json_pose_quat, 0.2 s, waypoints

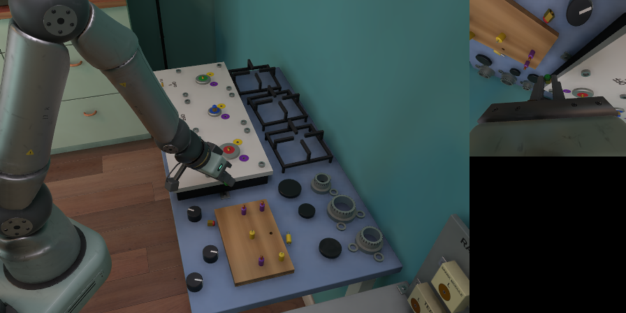R 411 -227 102, 43 -33 -84, 23 94 -25, 15. Base. Camera -192 -582 854, 63 35 -69, 48 -88 0
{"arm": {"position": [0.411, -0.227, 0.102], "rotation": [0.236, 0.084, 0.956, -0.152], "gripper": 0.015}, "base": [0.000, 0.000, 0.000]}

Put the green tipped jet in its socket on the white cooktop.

{"arm": {"position": [0.475, -0.173, 0.115], "rotation": [0.240, -0.172, 0.936, -0.193], "gripper": 0.000}}
